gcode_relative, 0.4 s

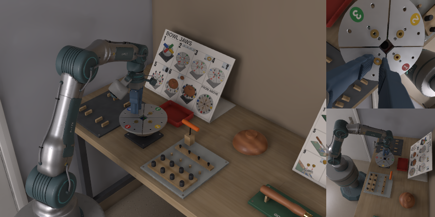R 500 -222 115, -20 4 -98, -96 20 20, 17. Base. Camera -977 -443 1202, 81 6 -59, 6 -100 -1

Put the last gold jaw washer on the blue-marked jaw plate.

G91 G1 X1.2 Y0.1 Z-4.8 A0.0 B0.0 C0.0 S12.9
